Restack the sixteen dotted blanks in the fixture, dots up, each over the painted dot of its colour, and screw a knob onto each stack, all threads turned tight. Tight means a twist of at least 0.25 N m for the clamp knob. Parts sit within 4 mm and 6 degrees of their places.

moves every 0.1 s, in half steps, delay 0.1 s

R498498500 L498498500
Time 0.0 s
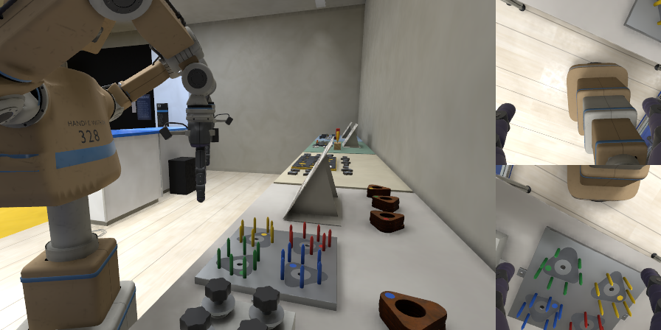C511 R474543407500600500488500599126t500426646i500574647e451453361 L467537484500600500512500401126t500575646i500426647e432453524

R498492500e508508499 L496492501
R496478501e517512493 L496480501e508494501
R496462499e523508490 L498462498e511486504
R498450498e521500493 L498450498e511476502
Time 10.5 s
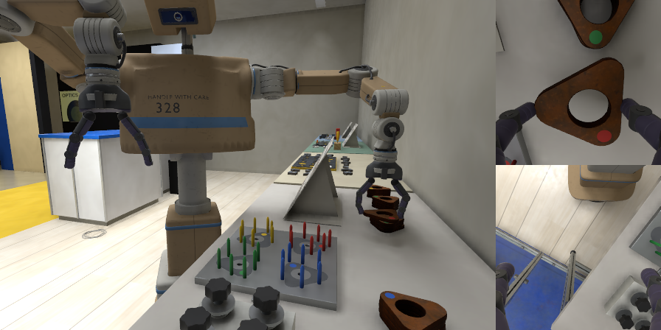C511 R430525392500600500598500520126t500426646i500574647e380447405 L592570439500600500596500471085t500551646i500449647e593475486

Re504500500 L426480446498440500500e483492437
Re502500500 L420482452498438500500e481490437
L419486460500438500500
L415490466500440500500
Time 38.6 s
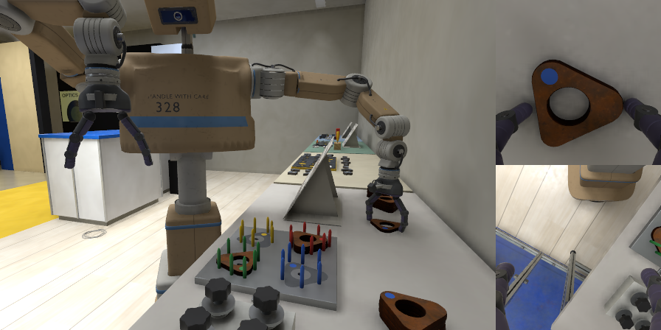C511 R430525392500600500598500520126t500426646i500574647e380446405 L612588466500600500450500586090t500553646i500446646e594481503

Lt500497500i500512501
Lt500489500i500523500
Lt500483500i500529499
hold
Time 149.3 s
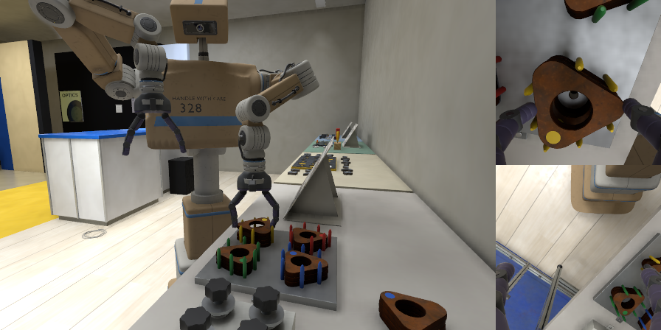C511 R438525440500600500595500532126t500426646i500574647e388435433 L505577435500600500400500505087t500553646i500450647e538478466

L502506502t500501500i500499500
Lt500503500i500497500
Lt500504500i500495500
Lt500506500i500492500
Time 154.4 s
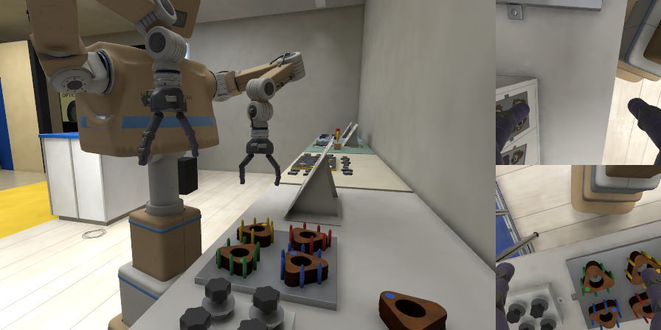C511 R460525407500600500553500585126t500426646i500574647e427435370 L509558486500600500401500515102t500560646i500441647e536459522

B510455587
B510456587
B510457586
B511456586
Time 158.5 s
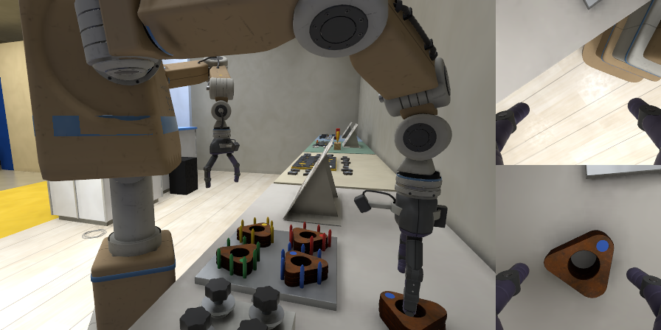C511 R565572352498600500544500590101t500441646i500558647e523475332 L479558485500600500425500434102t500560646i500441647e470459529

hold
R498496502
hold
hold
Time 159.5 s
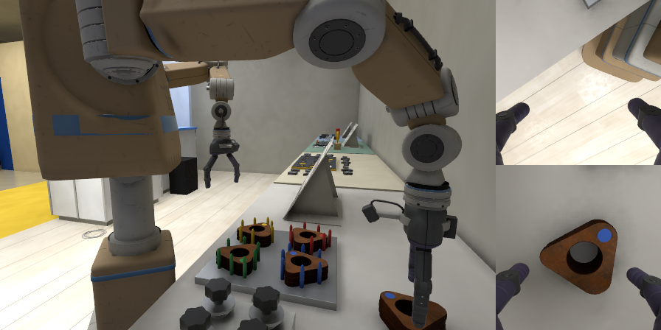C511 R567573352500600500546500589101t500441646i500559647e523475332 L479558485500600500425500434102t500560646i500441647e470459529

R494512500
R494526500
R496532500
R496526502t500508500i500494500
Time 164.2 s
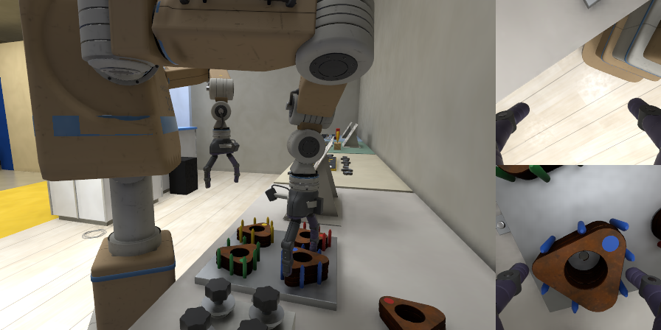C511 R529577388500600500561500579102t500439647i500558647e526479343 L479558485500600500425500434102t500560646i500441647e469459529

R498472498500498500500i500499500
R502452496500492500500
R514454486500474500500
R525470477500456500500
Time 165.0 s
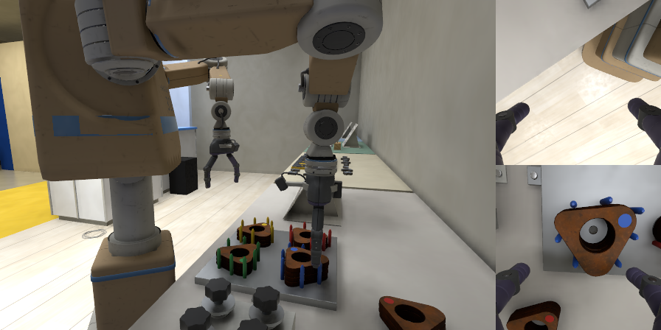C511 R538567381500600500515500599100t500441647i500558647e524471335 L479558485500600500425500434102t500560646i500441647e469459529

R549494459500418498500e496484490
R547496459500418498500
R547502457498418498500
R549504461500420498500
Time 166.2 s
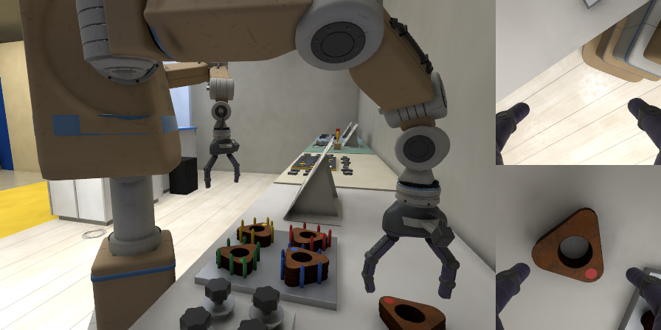C511 R568575356499600500400499504100t500441647i500558647e525477337 L479558485500600500425500434102t500560646i500441647e469459529

R508504492498480498500
hold
hold
hold
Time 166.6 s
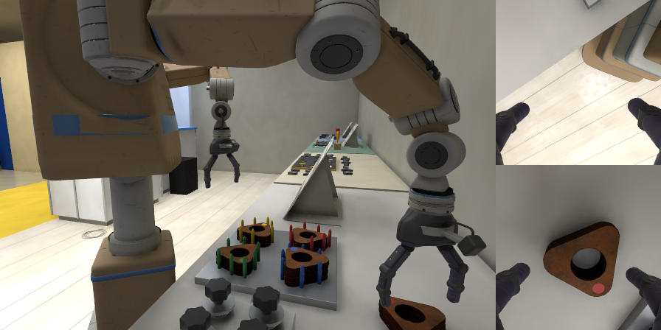C511 R570576354500600500400500491100t500441647i500558647e525478338 L479558485500600500425500434102t500560646i500441647e469459529

hold
hold
R494496502
hold
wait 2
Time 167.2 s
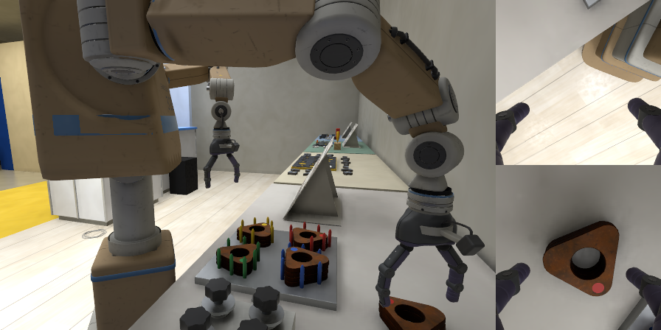C511 R570576354500600500400500491100t500441647i500558647e525478338 L479558485500600500425500434102t500560646i500441647e470459529

R494510500500502500500
R494526500
R496530502500502500500
R496526502t500505500i500495500
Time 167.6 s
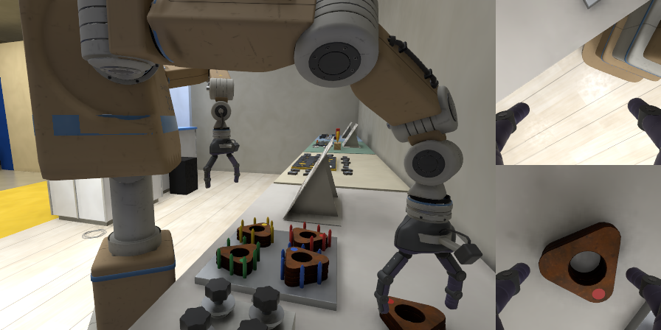C511 R570581354500600500400500493100t500441647i500558647e525481339 L479558485500600500425500434102t500560646i500441647e469459529

R496516500t500511500i500489500
R496506500i500489500
Rt500505500i500490500
Rt500502500
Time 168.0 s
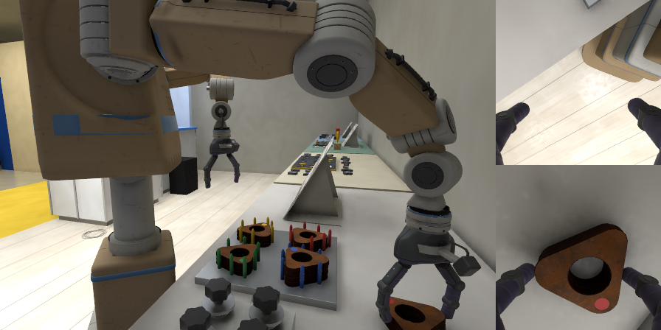C511 R570583354500600500400500493087t500448646i500552647e525483340 L479558485500600500425500434102t500560646i500441647e469459529

Rt500510501i500481500
Rt500517500i500473498
R496494502
R494478506500506500500t500521498i500470496
R492460514500512500500
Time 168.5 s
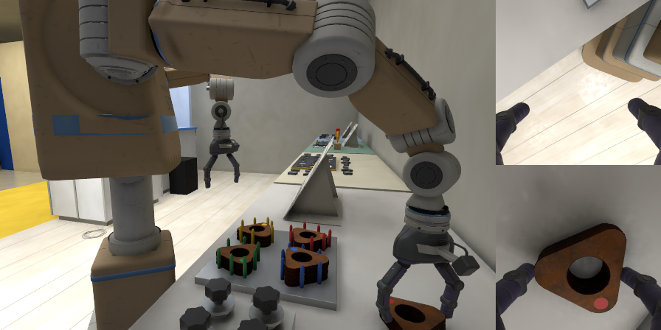C511 R569582355500600500400500494085t500448647i500550647e525482339 L479558485500600500425500434102t500560646i500441647e469459529

R483454529500526500500
R475458547500542500500
R468460561500554500500
R464462569500562502500
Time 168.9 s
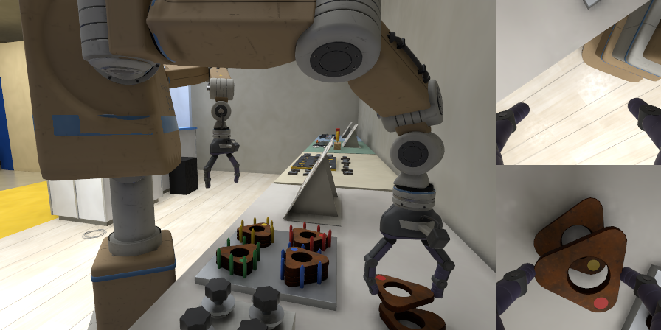C511 R566574363501600500402501522085t500448646i500550647e525478337 L479558485500600500425500434102t500560646i500441647e469459529

R462464571500566502500
R464466571500566502500
R464468571500566500500e507486536
R464472571500566500500e507480542 Le500500502
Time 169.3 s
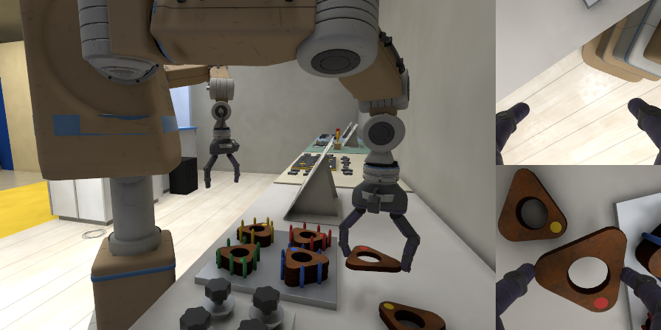C511 R559568378501600499424501565085t500448646i500550647e526476342 L479558485500600500425500434102t500560646i500441647e470459529

R464478573502568500500e509482546
R464488571502568502500e504490550
R462494571500568502500e506498558
R462496571500568502500e502500560 Le500502500
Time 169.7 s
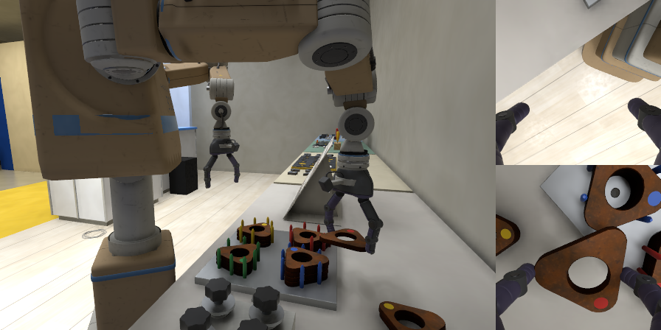C511 R552566393500600499464501593085t500448646i500550647e527474352 L479558485500600500425500434102t500560646i500441647e470459529

R464498573502568500500e502504558
R464502571502566500500e498506560 Le500502500
R464502571500566500500e494506566
R464504569500566500500e494512568
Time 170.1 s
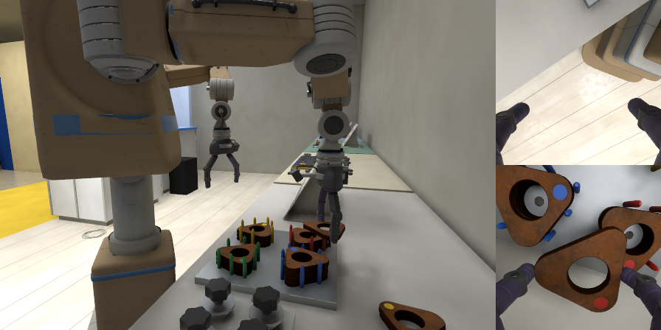C511 R545567409500600499512501599085t500448646i500550647e527474364 L479558485500600500425500434102t500560646i500441647e470458529

R466506563502560500500e492508560
R470504555502554500500e488510550
R477500541502542500500e491510540
R483500527500528500500e491512530
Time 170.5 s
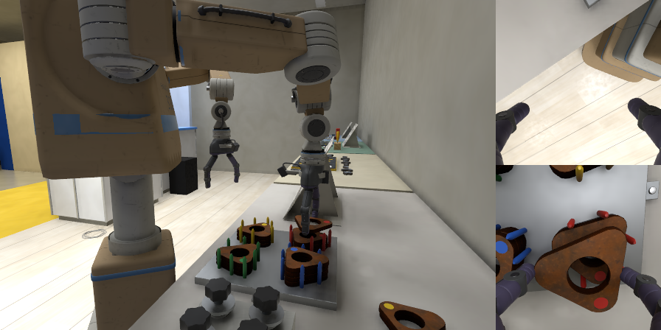C511 R539569421500600500549501587085t500448646i500550647e524477375 L479558486500600500425500434102t500560646i500441647e470458529

R492496514500514500500e493504518
Re498504508
hold
R498496496502500498500
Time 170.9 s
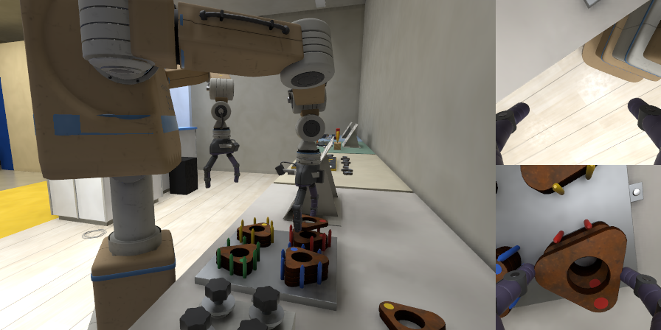C511 R538569423499600499555501584085t500448646i500550647e524478377 L479558486500600500425500434102t500560646i500441647e469459529

hold
R498496498500500500500
hold
hold
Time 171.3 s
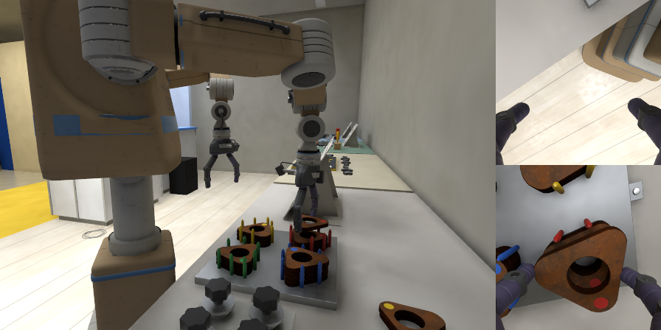C511 R538569423500600500555500584085t500448646i500550647e524478376 L479558486500600500425500434102t500560646i500441647e469459529

hold
hold
R498496496
R498496494
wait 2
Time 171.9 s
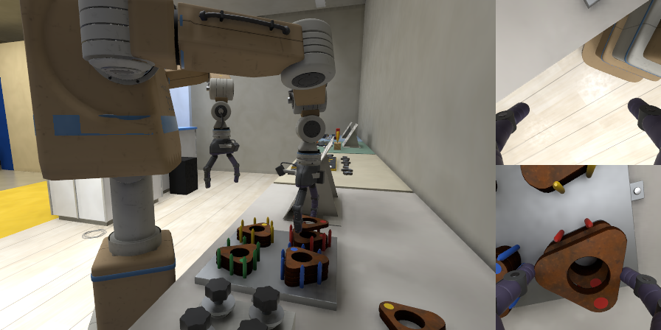C511 R538570422500600500555500584085t500448646i500550647e524478376 L479558486500600500425500434102t500560646i500441647e469459529

hold
R498508500
R498522500
R498528498
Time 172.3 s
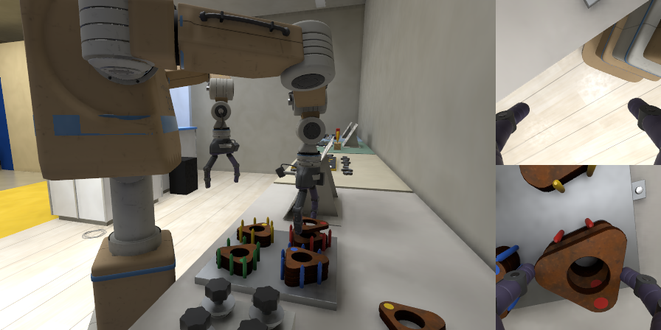C511 R538572423500600500555500584085t500448646i500550647e524480377 L479558486500600500425500434102t500560646i500441647e469459529

R498526498t500515500i500477498
R498516498t500505500i500492500
R498506498t500499500i500501500
Rt500497500i500503500
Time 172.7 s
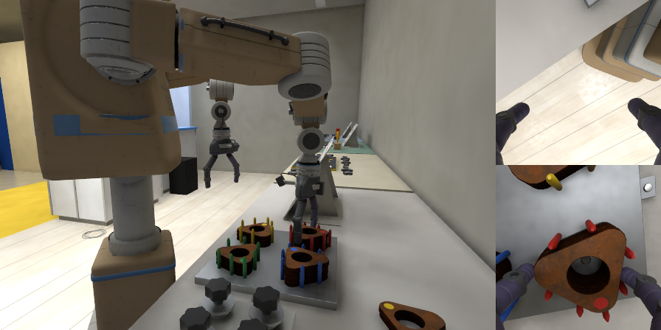C511 R538577423500600500555500584087t500447646i500551647e523483377 L479558486500600500425500434102t500560646i500441647e469459529

R496498498500502500500t500496500i500505500
Rt500494500i500507500
Rt500496500i500505500
R498496498t500499500
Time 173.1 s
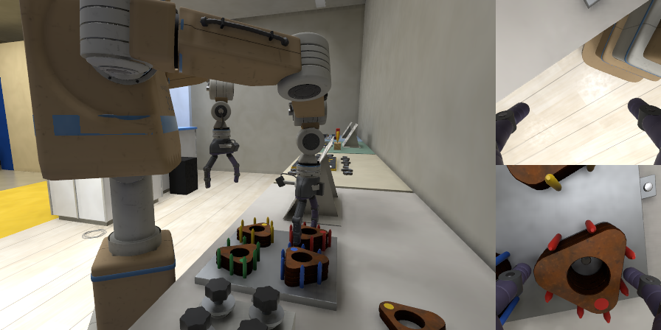C511 R538577423500600500556500583099t500441646i500557647e523483377 L479558486500600500425500434102t500560646i500441647e470459529

R498492498
R498472496500498500500
R500452492500494500500e504466492
R507452476500480500500e509462480
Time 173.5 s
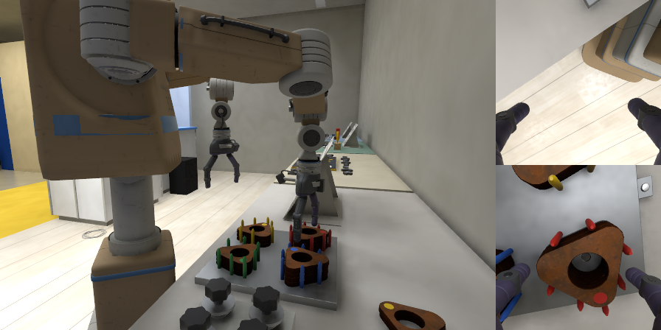C511 R538572422500600500554500584099t500442646i500557647e524479376 L479558486500600500425500434102t500560646i500441647e470458529

R515466458500462500500e511468468
R524480441500446500500e513474456
R532486429500436500500
R532490423500432500500
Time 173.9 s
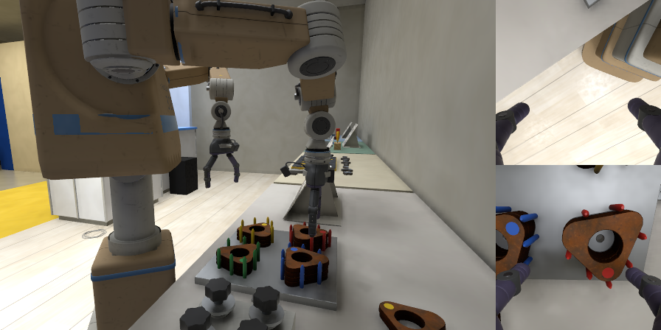C511 R544567411500600500521500598099t500442646i500557647e526473366 L479558486500600500425500434102t500560646i500441647e470458529

R532492423500430500500
R532492425500430500500
R532494425500430500500
R530496427500432500500
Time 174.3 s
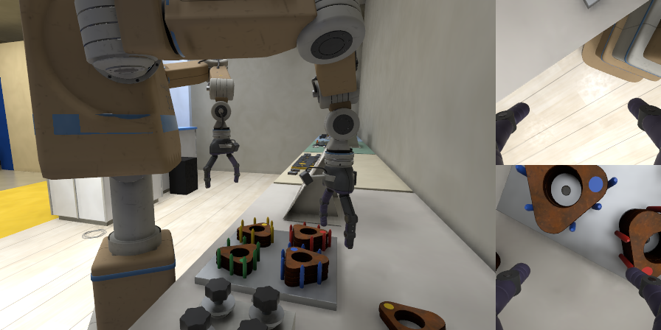C511 R551566395500600500470500596099t500442646i500557647e527469354 L479558485500600500425500434102t500560646i500441647e470458529

R530500427498432500500
R532506427498432500500e499508464
R532512427500430498500e497518462
R530520427500432498500e497524466
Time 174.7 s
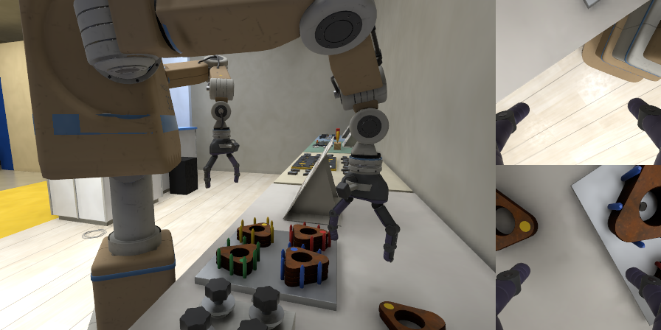C511 R558568380500600500428500570099t500442646i500557647e526469345 L479558485500600500425500434102t500560646i500441647e470459529

R530522427500430498500e495528472
R528526429498432500500e496530484
R530526431498434498500e500530488
R528524437500440498500e498528492
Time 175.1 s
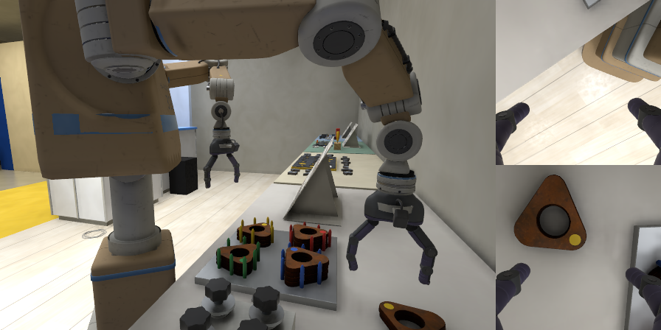C511 R565574364500600500404500527099t500442646i500557647e525475339 L479558485500600500425500434102t500560646i500441647e470459529

R524520445500446498500e496526496
R517514457498458498500e500522504
R511510470498470498500e498518506
R504502486500484498500
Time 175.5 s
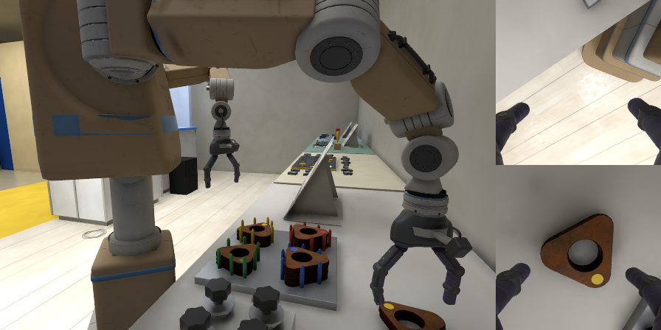C511 R570578355500600500400500496099t500442646i500557647e525479338 L479558485500600500425500434102t500560646i500441647e469458529

R498498496
hold
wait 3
R496496504
hold
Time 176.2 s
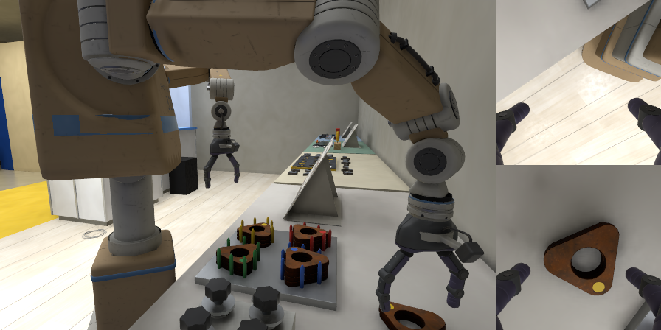C511 R570578354500600500400500494099t500442646i500557647e525479338 L479558485500600500425500434102t500560646i500441647e470459529

R494496504
hold
hold
R496512500
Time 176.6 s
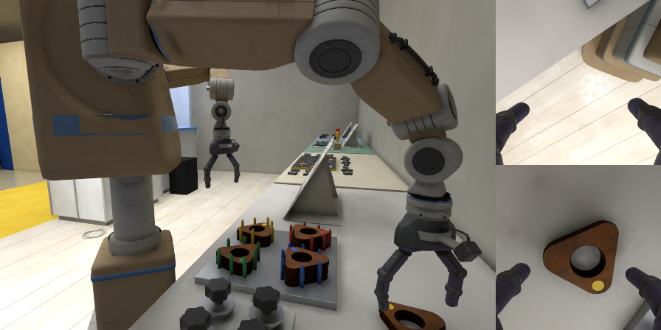C511 R570578355500600500400500494099t500442646i500557647e525479338 L479558485500600500425500434102t500560646i500441647e470459529

R496528498
R496532498
R496528500t500507500i500495500
R496516502t500513500i500489500
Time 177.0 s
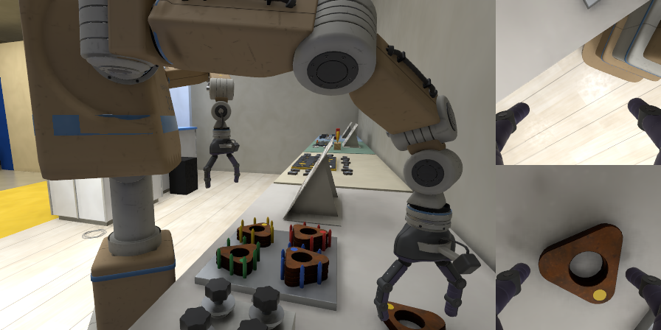C511 R570584354500600500400500494099t500442646i500557647e525484340 L479558485500600500425500434102t500560646i500441647e470459529

R496506502t500512500i500489500
Rt500501500i500501500
R494498500t500503501i500490501
Rt500510501i500479500
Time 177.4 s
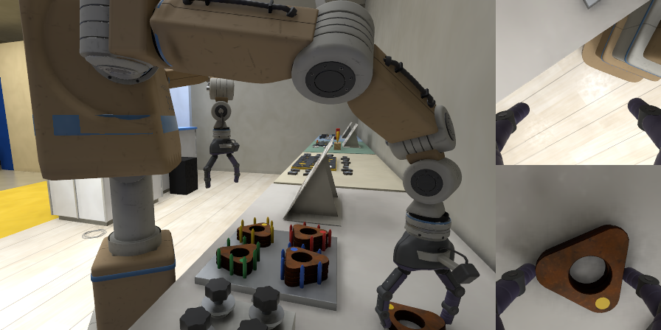C511 R570586354500600500400500494088t500448646i500553647e525485340 L479558485500600500425500434102t500560646i500441647e470459529

Rt500517500i500471498
R496494502500502500500i500473498
R492476508500504500500t500521498i500471496
R483454518500508500500
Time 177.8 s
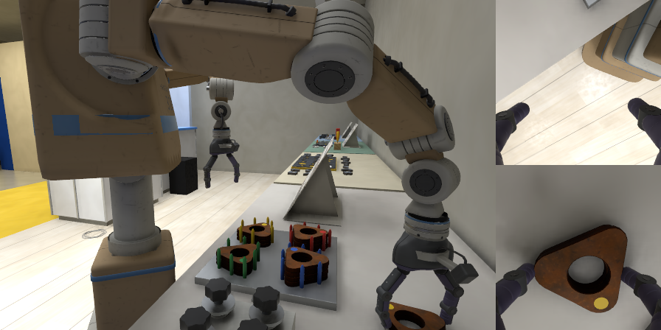C511 R569586354500600500400500495085t500448647i500550647e525484339 L479558485500600500425500434102t500560646i500441647e470459529

R467440537500516500500
R448436558500524502500i500471497
R436434576500532502500
R433438582500534502500
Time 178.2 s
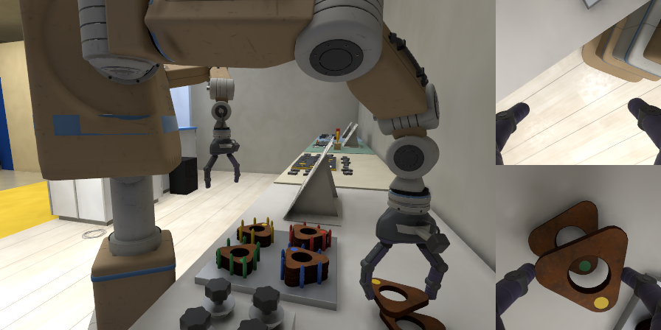C511 R562574364501600500400501508085t500449646i500550647e524476334 L479558485500600500425500434102t500560646i500441647e469459529

R429452586500536502500
R425468592500538502500e511492538
R423482594500540502500e512490558 Le500500500
R421488596500540502500e512492568 Le500500500
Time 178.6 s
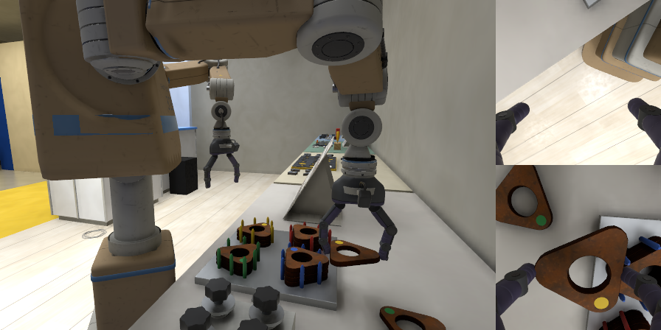C511 R548566382501600500406501535085t500449646i500550647e526473341 L479558485500600500425500434102t500560646i500441647e470458529

R423494594500540502500e512496574
R423498594500540502500e507496584
R423500594502540502500e501500586
R421502594502540502500
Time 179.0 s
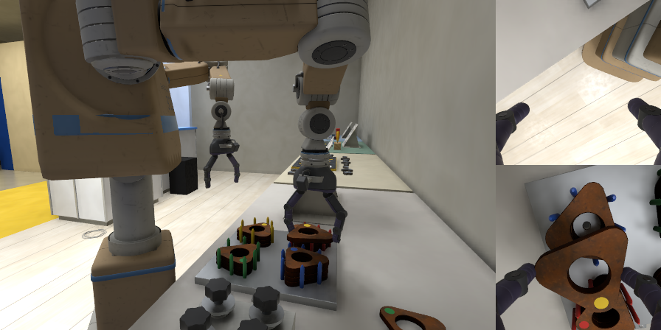C511 R532566402501600499420501561085t500449646i500550647e527473357 L479558485500600500425500434102t500560646i500441647e470458529

R423502592500540502500e489508596
R425504590500540502500e483504600
R429504584502536500500e479512591
R436504576502532500500e476516581
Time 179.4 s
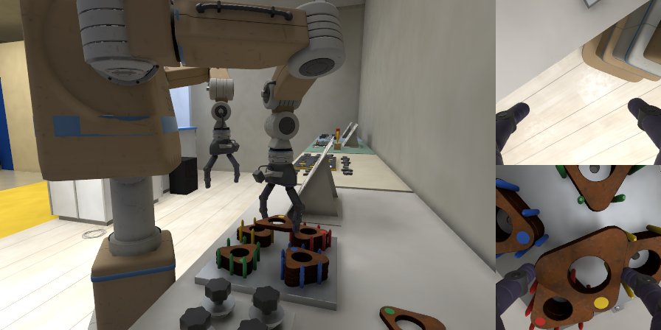C511 R517568422500600499441501581085t500449646i500550647e524475378 L479558486500600500425500434102t500560646i500441647e470458529

R452504555502526500500e478508561
R467502539502518500500e481496543
R483498518502508500500e489492524 Le500500500
R492496504
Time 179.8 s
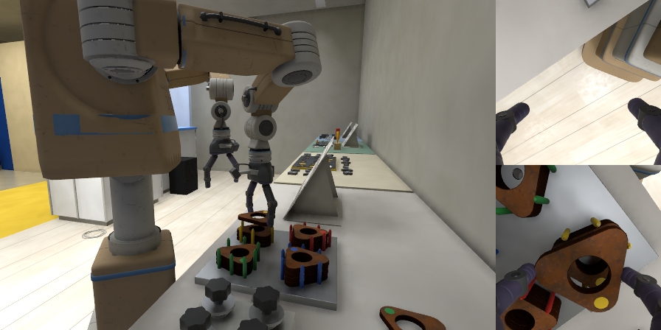C511 R508569433500600500455501589085t500449646i500550647e519475388 L479558486500600500425500434102t500560646i500441647e470458529

hold
hold
hold
hold
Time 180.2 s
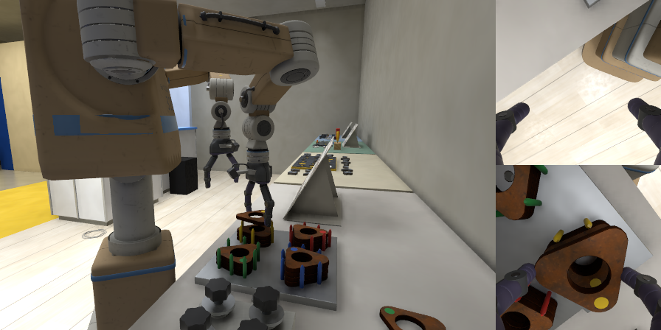C511 R507569433500600500455500589085t500449646i500550647e520475388 L479558486500600500425500434102t500560646i500441647e470458529

R500496496
R500496494
R500496494
hold
hold
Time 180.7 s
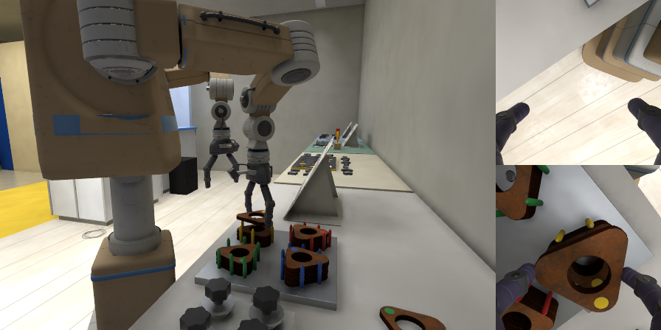C511 R508570432500600500455500589085t500449646i500550647e520475387 L479558486500600500425500434102t500560646i500441647e470458529

R498510498
R500524500
R500528500
R498528500t500515499i500478498
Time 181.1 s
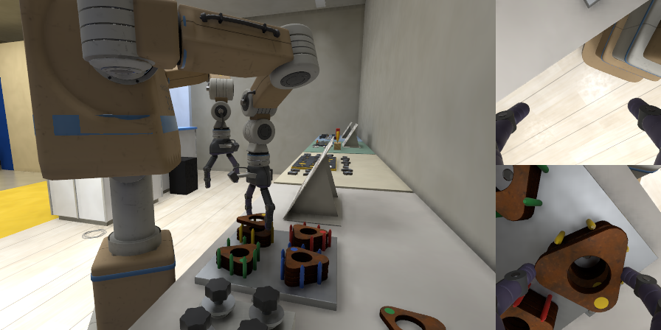C511 R508573433500600500455500589085t500449646i500550647e519478388 L479558486500600500425500434102t500560646i500441647e470458529

R498518498t500505500i500492500
Rt500499500i500501500
R498498498500500500500t500497500i500503500
Rt500495500i500505500
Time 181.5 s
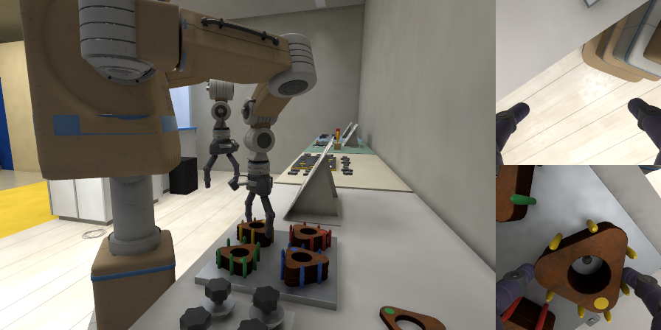C511 R508577433500600500455500589089t500447646i500552647e519480388 L479558486500600500425500434102t500560646i500441647e470458529

Rt500493500i500507500
Rt500495500i500504500
Rt500498500
R498494496t500499500i500501500
